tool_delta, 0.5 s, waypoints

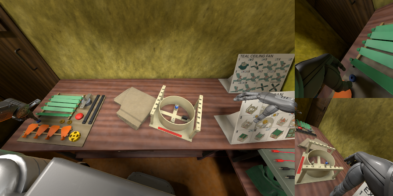R 389 335 234, -25 95 17, -45 -27 85, 81, tips 13 -10 103, 18 89 104, 3 90 105, -11 90 102, -24 88 86. L -705 566 327, 0 100 -1, 94 0 -34, 20, tips 13 -17 104, 13 -62 106, 6 -37 62, -8 -34 55, -18 -33 50. Base. Head 14 49. Camera 1418, 0 75 66, 100 0 0

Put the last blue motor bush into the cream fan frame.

R500500500 L503502526499502500501t500499500i500502500m500500500l500500499 B500500500
